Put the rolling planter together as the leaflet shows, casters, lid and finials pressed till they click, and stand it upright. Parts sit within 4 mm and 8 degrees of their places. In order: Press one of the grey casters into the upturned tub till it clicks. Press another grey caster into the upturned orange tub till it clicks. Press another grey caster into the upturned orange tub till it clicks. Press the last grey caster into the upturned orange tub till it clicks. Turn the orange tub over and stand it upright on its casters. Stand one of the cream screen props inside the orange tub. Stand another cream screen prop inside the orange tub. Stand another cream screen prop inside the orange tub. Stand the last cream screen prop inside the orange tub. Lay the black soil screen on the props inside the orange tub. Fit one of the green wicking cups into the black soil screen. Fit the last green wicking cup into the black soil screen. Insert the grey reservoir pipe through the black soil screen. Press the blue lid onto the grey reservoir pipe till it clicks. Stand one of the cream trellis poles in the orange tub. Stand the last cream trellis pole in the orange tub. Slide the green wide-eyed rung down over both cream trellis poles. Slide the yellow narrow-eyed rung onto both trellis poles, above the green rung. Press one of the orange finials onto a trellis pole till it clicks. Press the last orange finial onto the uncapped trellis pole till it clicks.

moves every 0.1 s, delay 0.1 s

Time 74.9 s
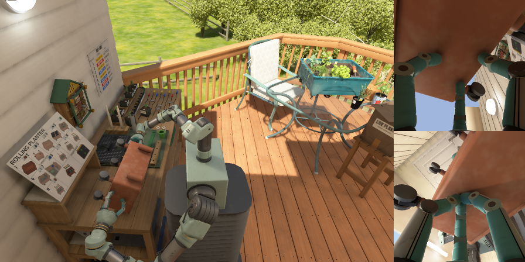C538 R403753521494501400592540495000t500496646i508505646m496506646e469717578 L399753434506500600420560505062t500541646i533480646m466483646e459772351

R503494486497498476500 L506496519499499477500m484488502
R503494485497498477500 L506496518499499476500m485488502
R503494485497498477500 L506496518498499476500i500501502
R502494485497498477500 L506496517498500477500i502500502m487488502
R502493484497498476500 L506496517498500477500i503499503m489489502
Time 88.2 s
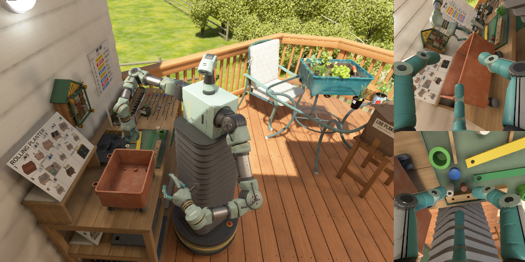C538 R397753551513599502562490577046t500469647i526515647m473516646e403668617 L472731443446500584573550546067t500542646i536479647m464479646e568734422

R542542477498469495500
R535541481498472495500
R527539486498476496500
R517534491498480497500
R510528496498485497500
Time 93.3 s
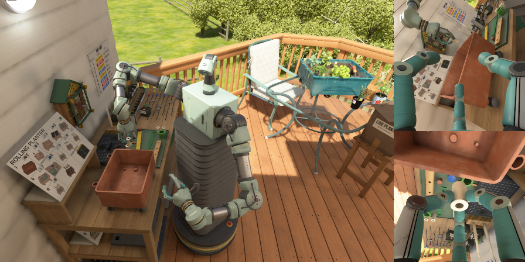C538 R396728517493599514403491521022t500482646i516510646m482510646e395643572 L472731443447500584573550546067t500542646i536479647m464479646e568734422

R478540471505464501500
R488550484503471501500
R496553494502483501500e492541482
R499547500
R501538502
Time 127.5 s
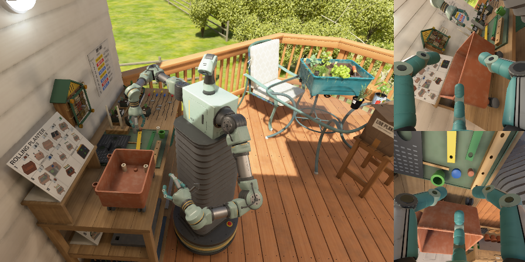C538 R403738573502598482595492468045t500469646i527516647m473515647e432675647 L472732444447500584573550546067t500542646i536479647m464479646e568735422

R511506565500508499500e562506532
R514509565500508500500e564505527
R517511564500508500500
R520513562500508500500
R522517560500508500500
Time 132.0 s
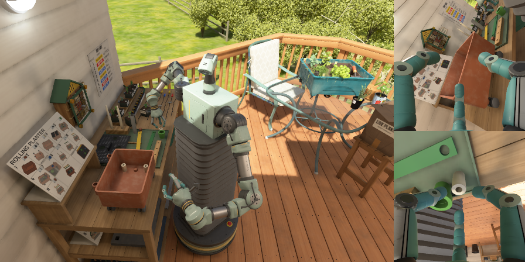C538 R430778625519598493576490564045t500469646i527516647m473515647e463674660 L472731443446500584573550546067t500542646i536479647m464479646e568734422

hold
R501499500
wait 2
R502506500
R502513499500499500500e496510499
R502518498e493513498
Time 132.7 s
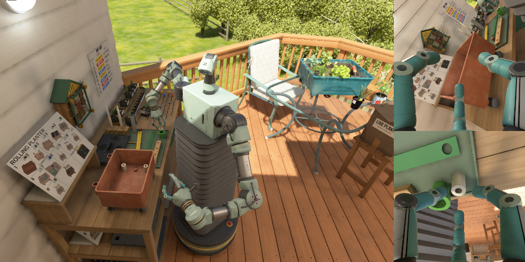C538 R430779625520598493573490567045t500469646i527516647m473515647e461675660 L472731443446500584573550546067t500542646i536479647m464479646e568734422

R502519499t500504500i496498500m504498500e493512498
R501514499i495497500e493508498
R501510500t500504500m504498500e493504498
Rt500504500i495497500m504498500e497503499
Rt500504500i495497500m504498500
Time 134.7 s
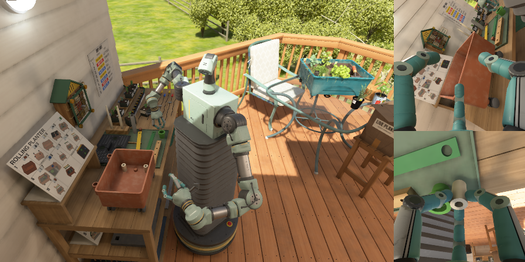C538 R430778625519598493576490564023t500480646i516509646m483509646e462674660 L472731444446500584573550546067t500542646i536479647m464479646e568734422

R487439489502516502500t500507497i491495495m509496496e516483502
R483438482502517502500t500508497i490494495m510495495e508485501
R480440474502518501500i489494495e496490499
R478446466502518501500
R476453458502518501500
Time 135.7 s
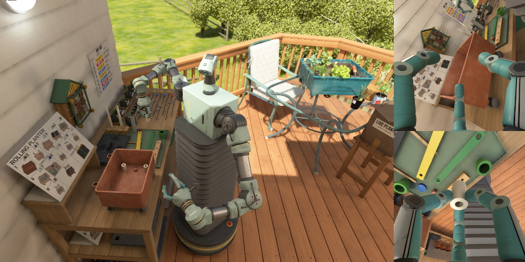C538 R411736595510599492599492515022t500480646i516509646m483509646e446670655 L472731443446500584573550546067t500542646i536479647m464479646e568735422

R482484436500519501500
R484486434500519501500
R485488434500519502500
R486491433500519502500
R487493433500519502500
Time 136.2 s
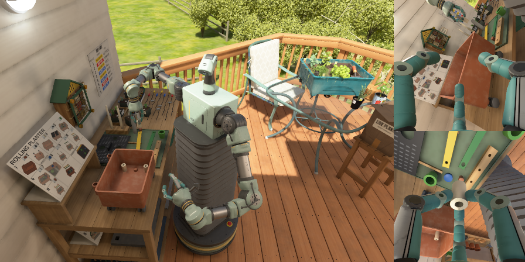C538 R403730567505599491599494486023t500480646i516509646m483510646e419672637 L472731443446500584573550546067t500542646i536479647m464479646e568735422

R488494432499519501500e449500442
R489495432499519501500e453500439
R489495432499519502500e459499436
R490497433499519502500e464501434
R491498433499520502500
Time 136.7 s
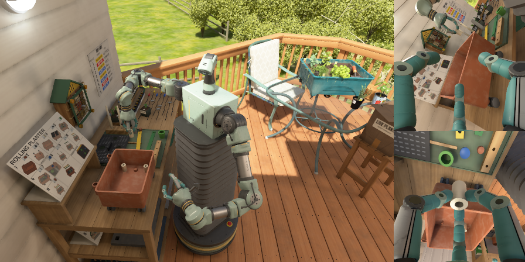C538 R397728537500599490591496459023t500480646i516509646m483510646e399672611 L472732443446500584573550546067t500542646i536479647m464479646e568734422

R491499432498520501500
R491500432498519501500
R492501432498519501500
R492502432498519502500t500507497i491494495m508496497
R493504432498519502500t500508497i489494495m509495497
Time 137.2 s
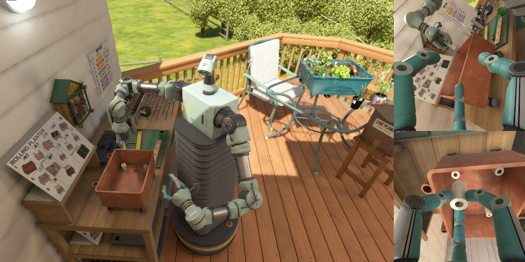C538 R393729507496599489575496434023t500480646i516509646m483510646e391674581 L472731443446500584573550546067t500542646i536479647m464479646e568735422

R493505433497519502500i489493495
R492508433497519501500m509495496
R492511434497519501500
R492514435497519501500
R492520437497518502500
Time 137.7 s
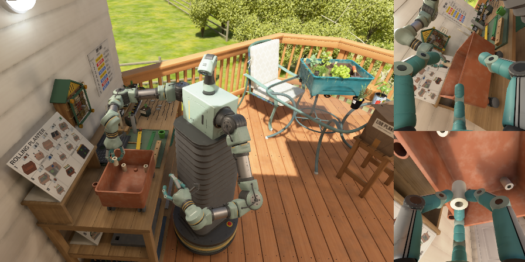C538 R389733478491599488554495416022t500480646i516509647m483509646e392678553 L472731443446500584573550546067t500542646i536479647m464479646e568735422

R492527442496518502500
R494535452496517502500
R496540465496516501500
R497540479497514501500
R499535490497511501500
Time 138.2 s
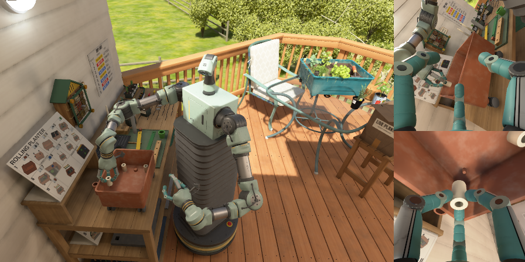C538 R386746455486598487530491405022t500480646i516509647m483509646e400689533 L472732443446500584573550546067t500542646i536479647m464479646e568735422

R500525497498507501500
R500514500499504501500
R500505501
hold
hold
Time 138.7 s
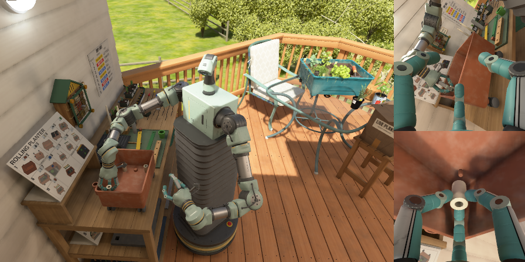C538 R386755453484598486522490403022t500480646i516509647m483509646e402693532 L472731443446500584573550546067t500542646i536479647m464479646e568735422

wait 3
R500499503
hold
R500499503
hold
hold
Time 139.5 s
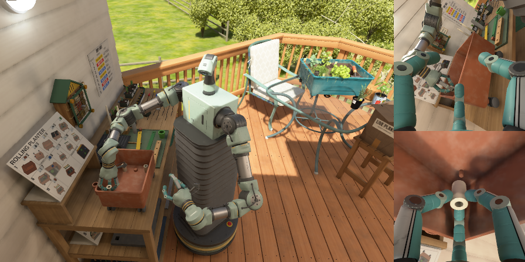C538 R385755453484598486522490403022t500480646i516509647m483509646e401693532 L472731443446500584573550546067t500542646i536479647m464479646e568735422

R501507500501500497500
R502515499502500495500
R502520498503500495500
R502518499
R501515500
R501512502
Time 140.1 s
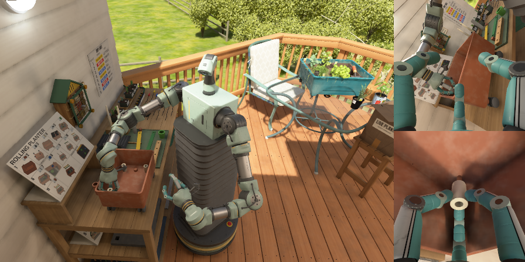C538 R386761452489599489521492403022t500480646i516509647m483509646e404696529 L472731443446500584573550546067t500542646i536479647m464479646e568735422

R501511502
R501512502
R500512502
R500510502
R500506502
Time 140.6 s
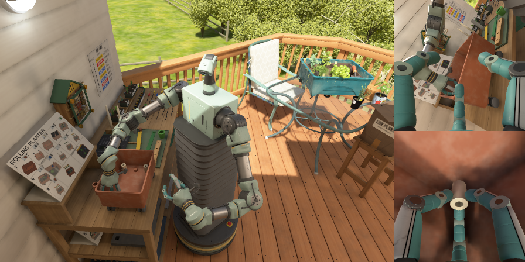C538 R386768452489599490521492403022t500480646i516509647m483509646e406700528 L472731443446500584573550546067t500542646i536479647m464479646e568735422

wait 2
R500499502t500506498i491495496m506496498
Rt500502499i497498499m502499499
Rt500499500i501500500m499500500
Rt500498500i502501500m498501500
Rt500497500i503501500m497502500
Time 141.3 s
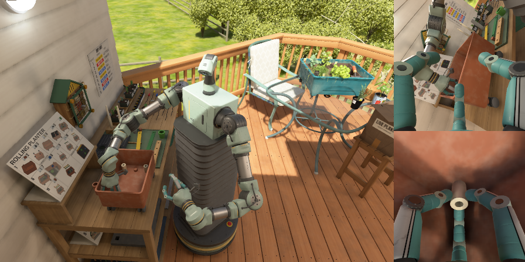C538 R386769452489599489521492403025t500479646i517510647m482510646e406701528 L472731443446500584573550546067t500542646i536479647m464479646e568735422

R501498502t500496500i503502500m497502500
Rt500495500i506504500m495503500
hold
hold
hold
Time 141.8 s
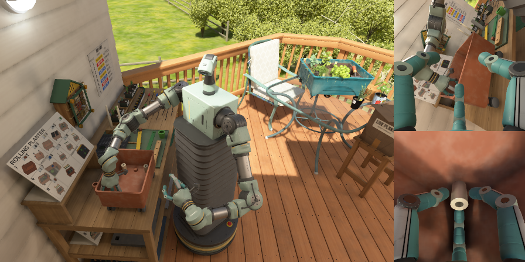C538 R386769453489599489521492403038t500473646i524514647m477513646e406701528 L472731443446500584573550546067t500542646i536479647m464479646e568735422

R500489501t500503500i497498499m503499500
R500479501t500506498i491495496m508496497
R501466503500497500500t500502500i497498499m502499500
R503457507501493500500t500506498i492495497m508495497
R504450515502489500500t500514494i483490491m517490491
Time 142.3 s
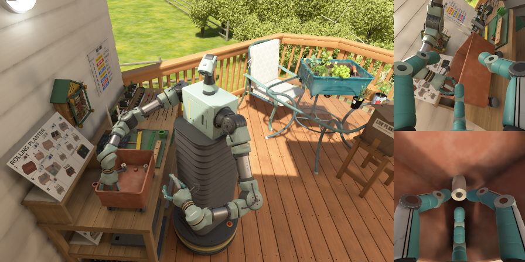C538 R386762453489599489523492403029t500477645i519511645m481511645e404697529 L472731443446500584573550546067t500542646i536479647m464479646e568735422

R505448526502487500500t500501500i498499500m502499500
R504453540503486500500t500493503i508505504m492505504
R502461552503486499500m488507506
R498471560503486499500t500496502
R494479564503486499500i503502501
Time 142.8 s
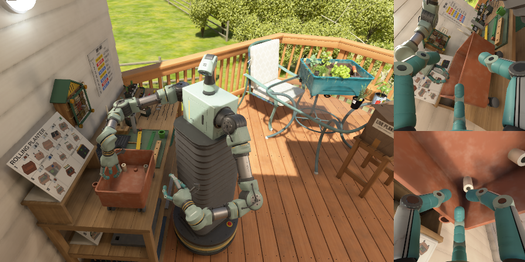C538 R387741469491599491544496410030t500476646i519511646m480511646e394683546 L472731443447500584573550546067t500542646i536479647m464479646e568735422

R491485566503486500500
R489489566503485500500
R486492566503485500500
R484494566502486499500
R482496565502486499500
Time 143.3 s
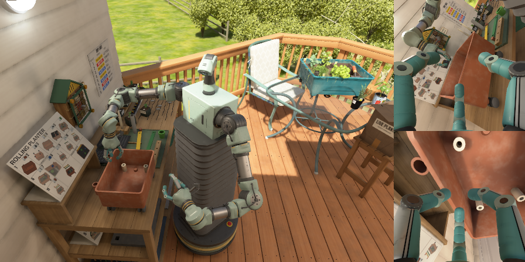C538 R382737498492599493562499422032t500476647i521512646m479512647e390678573 L472731443446500584573550546067t500542646i536479647m464479646e568735422

R482498565502486499500
R480500564503485500500
R479501563503485500500
R477503562502485500500
R476504562502486499500
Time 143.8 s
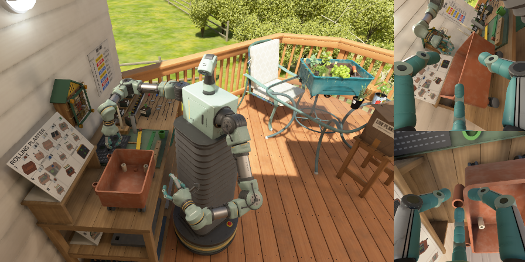C538 R374737522494600494576501436032t500476647i521512646m479512647e393676592 L472731443446500584573550546067t500542646i536479647m464479646e568735422

R474506561502486499500
R473508560502486500500
R472511559502485500500
R472514558502485500500
R471519556502485500500
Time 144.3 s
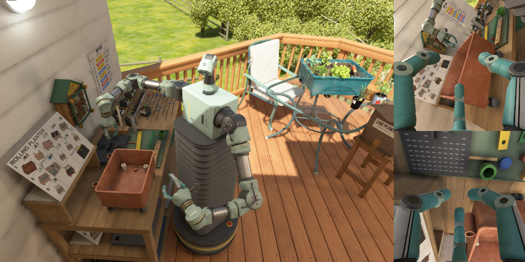C538 R360742551497600496590501456032t500476647i521512646m479512647e400675613 L472731443446500584573550546067t500542646i536479647m464479646e568735422

R470524553502486500500e505502510
R470530548502486500500
R471536543502486500500
R475545535502485500500
R480550527501486500500
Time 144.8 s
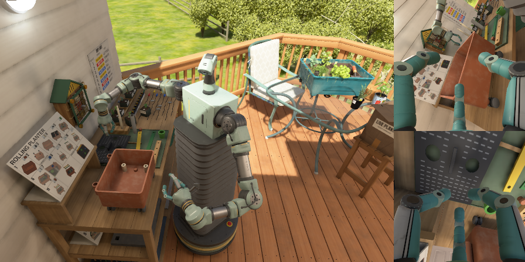C538 R347756571499600498597501476032t500476647i521512646m479512647e402678615 L472731443446500584573550546067t500542646i536479647m464479646e568734422

R486551518501487500500
R491548511501488500500
R496541505501490500500
R499532502501493500500
R500519501
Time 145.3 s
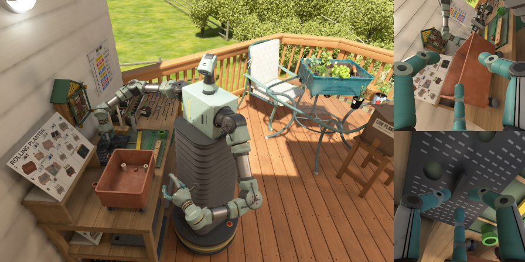C538 R343775576500600499600500492032t500476647i521512646m479512647e400686609 L472731443446500584573550546067t500542646i536479647m464479646e568734422

R501508500500498501500
hold
hold
hold
hold
hold
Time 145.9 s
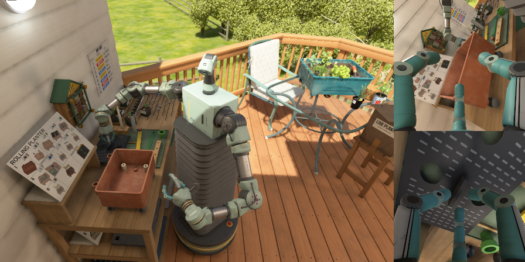C538 R342779577499600500600501494032t500476647i521512646m479512647e399689607 L472731443446500584573550546067t500542646i536479647m464479646e568734422

R502498498
R502497498
R502497498
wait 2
R502508499
R503517498501499500500
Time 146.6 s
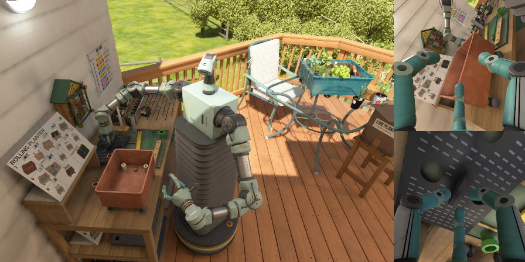C538 R343779576499600500600501494032t500476647i521512646m479512647e399689607 L472731443446500584573550546067t500542646i536479647m464479646e568734422

R503524498
R503524498t500504500i497498500m504498500
R502519499t500505500i496498500
R502513500t500505500i496498500m504497500
Rt500505500i496498500m504497500
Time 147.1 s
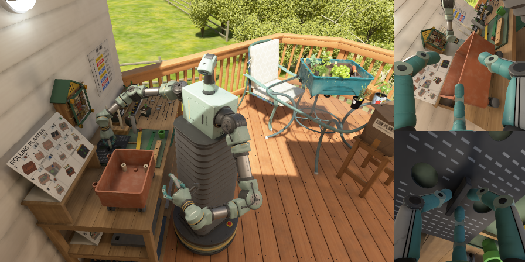C538 R343789575500600500600500495025t500480647i518510646m482510647e399695602 L472731443446500584573550546067t500542646i536479647m464479646e568734422

Rt500505500i496498500m504497500
R502499499t500505500i496498500m505498500
Rt500503500i496497500m501500500
Rt500500499i496497500
Ri496497500
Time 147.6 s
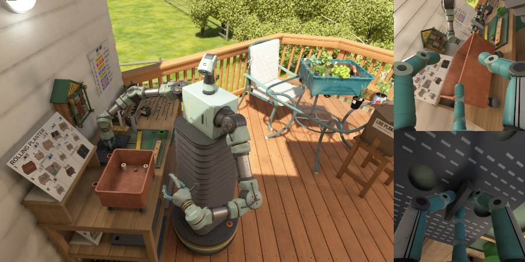C538 R343790575499600501600501495015t500485647i513508647m486509647e399695602 L472731443446500584573550546067t500542646i536479647m464479646e568734422

Ri495496500
Rt500505498i494496497m506496497
Rt500515493i483489488m518489489
Rt500524487i474484478m527484480
Rt500526484i475482477m524484480
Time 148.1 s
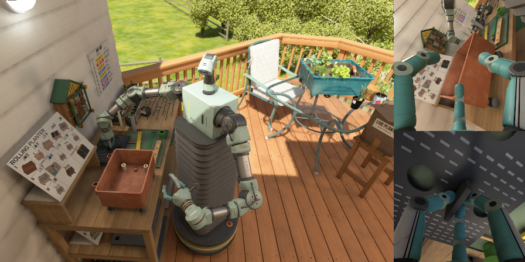C538 R343790575500600501600501495007t500485646i507506646m492506644e399695602 L472731443446500584573550546067t500542646i536479647m464479646e568734422

Rt500526484i477482479m521484482
Rm521483482
Rt500526484i478481479
Rm520483482
hold
R502497501
Rt500525484i479480479m520482482
hold
R501497500
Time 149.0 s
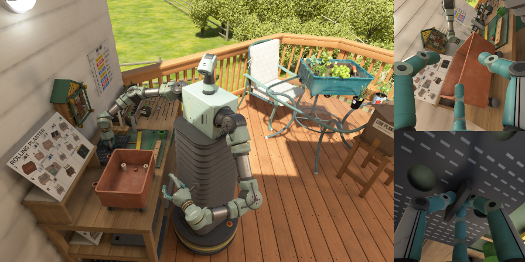C538 R343790576499600501600501495004t500486646i505506644m494506643e399695602 L472731443446500584573550546067t500542646i536479647m464479646e568734422

Ri480479480m519482483
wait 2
R502492500t500526483m518481483
R502486500
R502477500
R503468501t500525484i475483477m523484479
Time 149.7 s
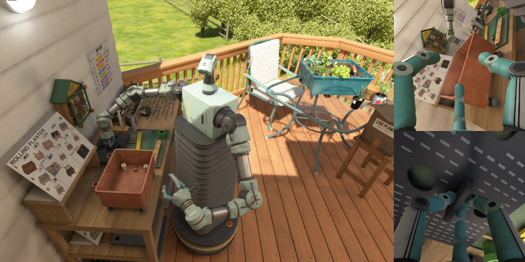C538 R343787575499600501600501495004t500486646i505505644m494506643e399693604 L472731443446500584573550546067t500542646i536479647m464479646e568734422

R505458502
R509451503
R515445504
R521441505
R527440506500500499500
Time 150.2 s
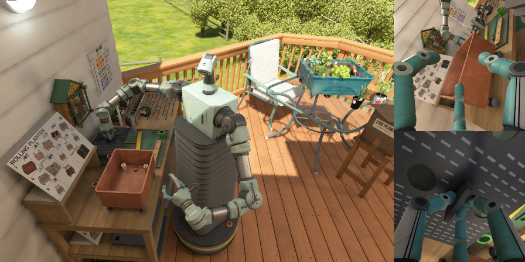C538 R347766577499600501600501495004t500486646i505506644m494506643e402682615 L472731443447500584573550546067t500542646i536479647m464479646e568734422

R532440505
R536442502
R539444499
R541447493
R543451486
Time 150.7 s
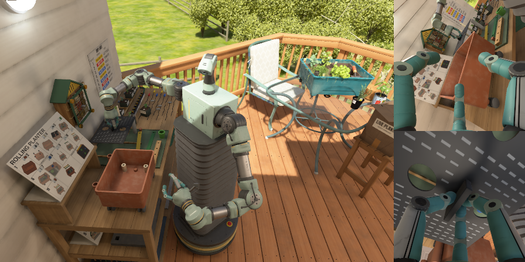C538 R360745578500600500600501495004t500486646i505506644m494506643e409675626 L472731444447500584573550546067t500542646i536479647m464479646e568734422

R542456475
R541462465
R537469455
R534476448e479493473 Le498501500
R529484443e474493464
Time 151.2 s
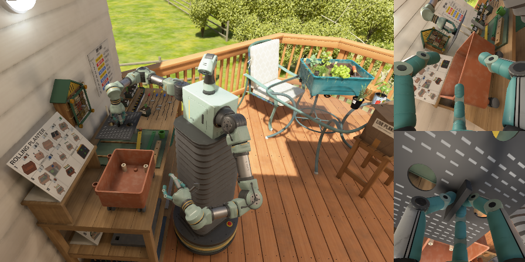C538 R377728565499600500600501495004t500486646i505506644m494506643e411671628 L472731444447500584573550546067t500542646i536479647m464479646e568734422

R526489440e471494455
R523494438e471496451
R521498437
R518501437
R517504437
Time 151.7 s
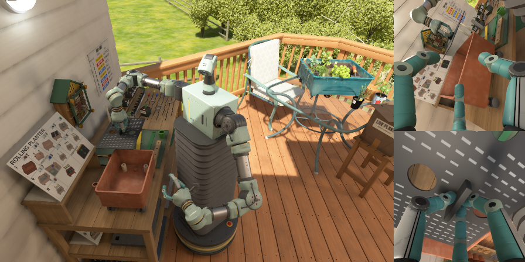C538 R388726536500600501600500495004t500486646i505506644m494506643e397669605 L472731443446500584573550546067t500542646i536479647m464479646e568735422

R517506437
R517507437
R517509439
R516511442
R515512448
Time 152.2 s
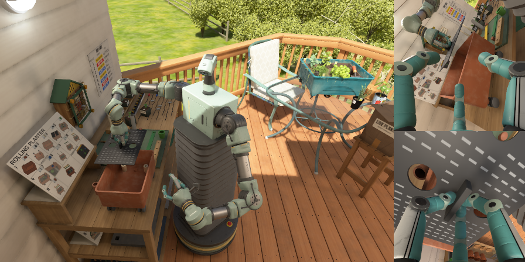C538 R394730508500600501600500495004t500486646i505506644m494506643e390672578 L472731443446500584573550546067t500542646i536479647m464479646e568735422

R514513455
R511513466
R508513477
R505508488
R503504495t500525485
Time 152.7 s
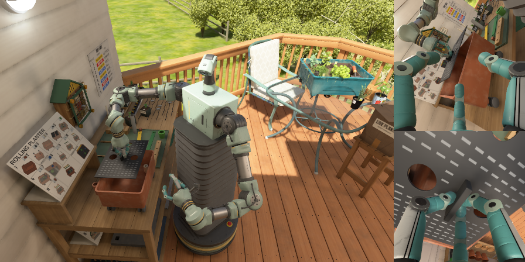C538 R399736494500600501600500495004t500486646i505506644m494506643e390676565 L472731443446500584573550546067t500542646i536479647m464479646e568735422

hold
hold
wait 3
R500498502
R500499502
R500499502
